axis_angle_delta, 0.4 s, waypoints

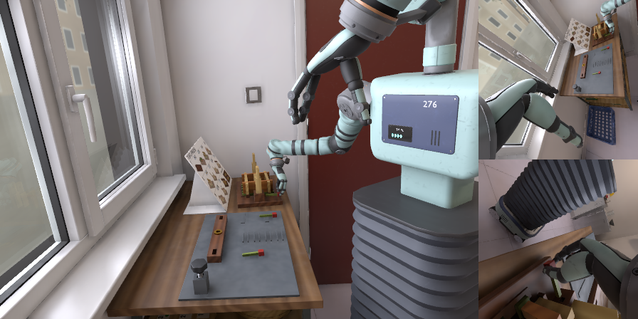R 115 -590 52, 26 -12 -96, 14 99 -9, 0, tips 23 30 104, 19 54 105, 5 29 64. L 479 139 494, 0 0 -100, -34 94 0, 81, tips 13 10 103, 18 -89 104, 3 -90 105. Base. Camera 772 461 557, -40 -88 -27, -90 43 -8

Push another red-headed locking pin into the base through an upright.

right position: 0.2 0.0 -0.1; rotation: -0.55 -0.75 0.36 3.7; gripper: 0.0; thumb: 0.0 0.9 -0.3; index: -0.1 -0.8 -0.2; middle: 0.0 0.0 0.0
left position: 0.0 0.0 0.0
base: 0.0 0.0 0.0
